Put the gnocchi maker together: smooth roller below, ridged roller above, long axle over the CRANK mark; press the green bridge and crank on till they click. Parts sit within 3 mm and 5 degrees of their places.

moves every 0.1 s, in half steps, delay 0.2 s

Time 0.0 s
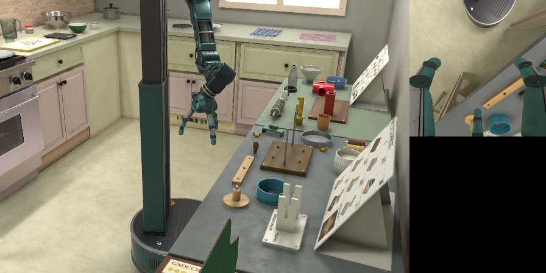C524 R503668645500600500600500492148t500416653i573542653m427542653e507616708

hold
B496500500
B486500500
B472500500
B459500500
B450500500
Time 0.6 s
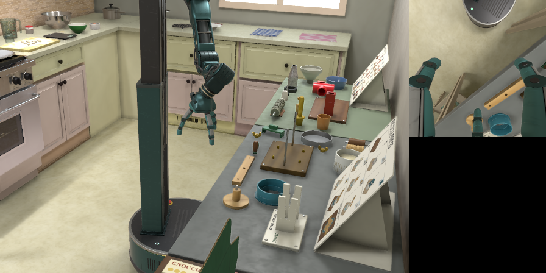C524 R498668645499600500600501492148t500416653i573542653m427542653e501616708

B443500500
B440500500
B439500500
B444500500
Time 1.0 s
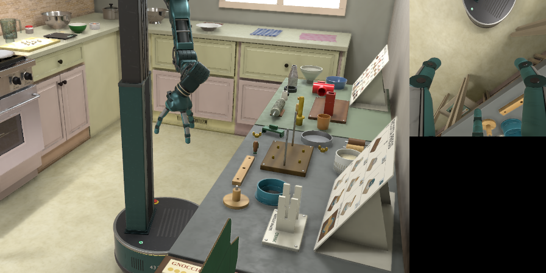C524 R472668647500600500600500492148t500416653i573542653m427542653e477616710

B451500500
B461500501
B473500501
B487500500
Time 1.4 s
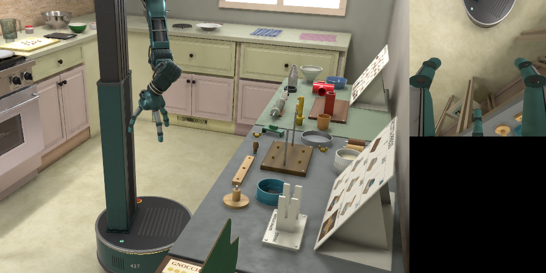C524 R450668649501600500600499492148t500416653i573542653m427542653e455616712

B497500497
B501500490
B501500479
B500500469
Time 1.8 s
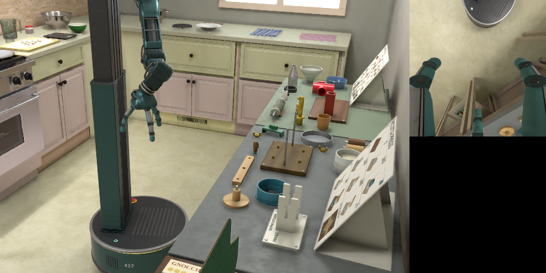C524 R447668649500600500600500491148t500416653i573542653m427542653e451616712

R491498500 B500500461
B500500453
B500500445
B500500439
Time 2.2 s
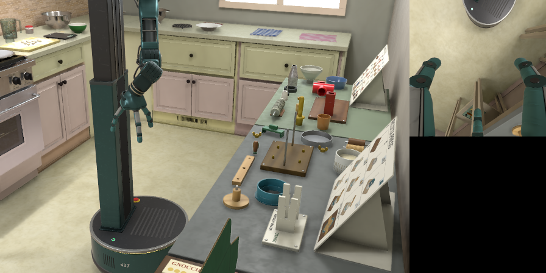C524 R432668647500600500598500480148t500416653i573542653m427542653e444616709

B500500433
R498500501 B500500428
B500500424
B500500421
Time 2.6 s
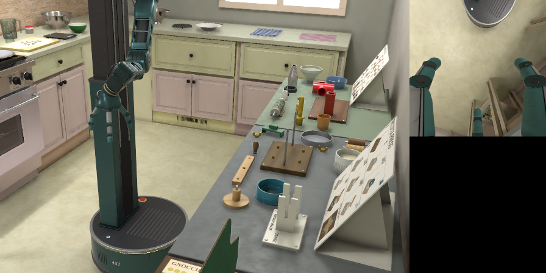C524 R404668647500600500591500458148t500416653i573542653m427542653e431616705

B500500419
B500500419
B500500419
R500500500 B500500421
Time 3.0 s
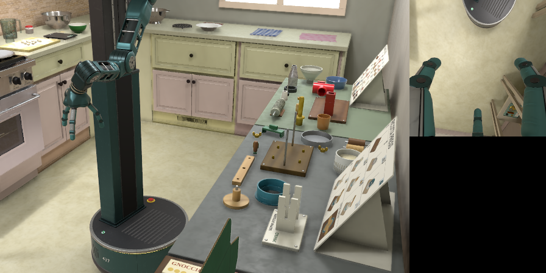C524 R377668654500600500580500440148t500416653i573542653m427542653e415616705

B500500424
B500500429
B500500433
B500500439
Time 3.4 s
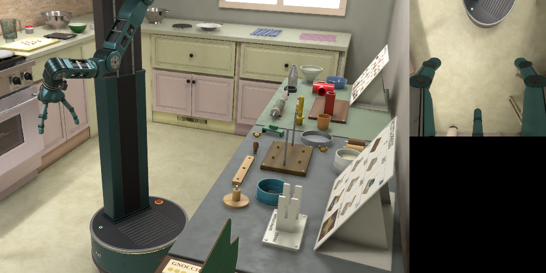C524 R348668669500600500562500421148t500416653i573542653m427542653e400616708

B500500446
R502500499 B500500454
B500500462
R502500499 B500500471
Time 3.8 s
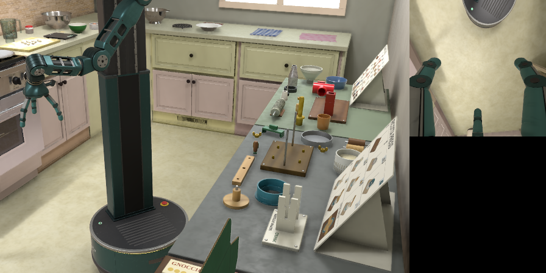C524 R335668680500600500550500413148t500416653i573542653m427542653e389616712

B500500480
R502500499 B500500489
R504500498 B502500497
B507500500
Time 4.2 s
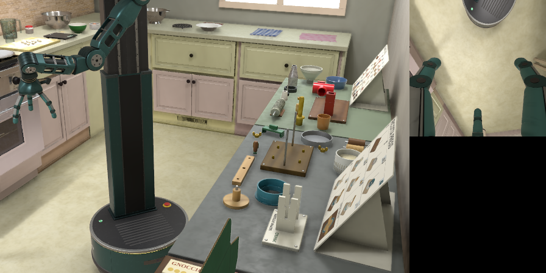C524 R329668686500600500544500410148t500416653i573542653m427542653e385616714

B514500501
B522500501
B530500501
R502500495 B537500500
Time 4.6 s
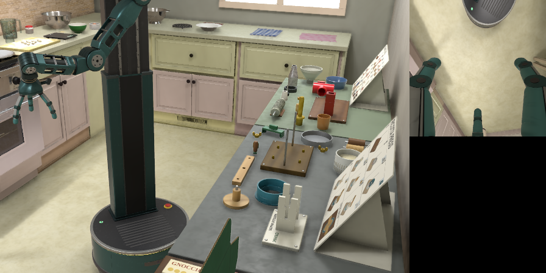C524 R331668681500600500544500410148t500416653i573542653m427542653e388616709

B542500500
B548500500
B554500500
B559500500
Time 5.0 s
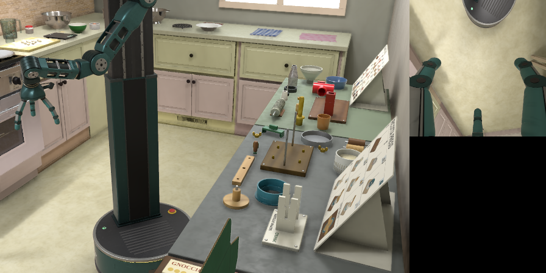C524 R340668664500600500544500410148t500416653i573542653m427542653e396616693

B563500500
B566500500
B569500500
B570500500
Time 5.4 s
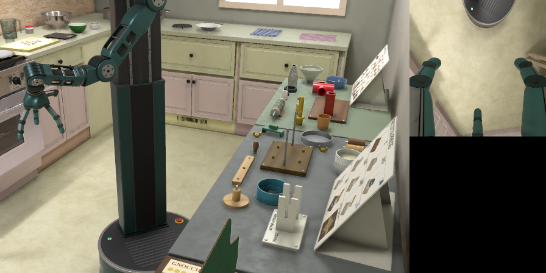C524 R353668636500600500544500410148t500416653i573542653m427542653e408616668

B571500500
B571500500
B571500500
B569500500
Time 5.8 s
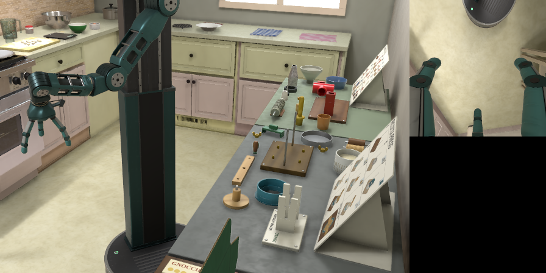C524 R365668612500600500544500410148t500416653i573542653m427542653e422616640

B567500500
B564500500
B560500500
B555500500
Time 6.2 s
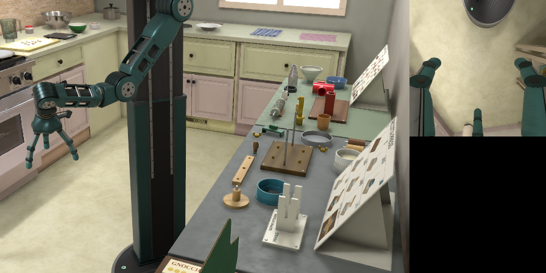C524 R380668582500600500544500410148t500416653i573542653m427542653e435616614

B549500500
B543500500
B537500499
B530500499
